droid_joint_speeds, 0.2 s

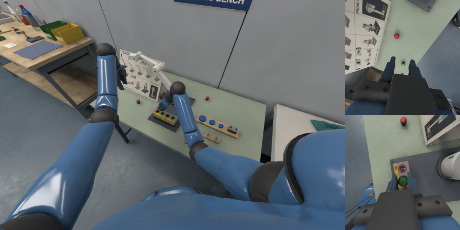R joints -11 28 99 19 -102 -31, 623 -41 916, 32 38 -87, 77 -64 0, 27. L joints -4 62 57 0 -109 -112, 751 173 1018, 17 -1 -99, -89 43 -16, 38. Torso joints 589. Base. Camera 104 -14 1507, 59 -11 -80, -19 -98 0

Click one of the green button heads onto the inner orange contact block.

[0.01, -0.02, -0.04, 0.01, 0.03, -0.01, 1.00, 0.00, 0.01, -0.02, 0.00, 0.01, 0.00, 0.60, 0.000, 0.000, 0.000, 0.00]
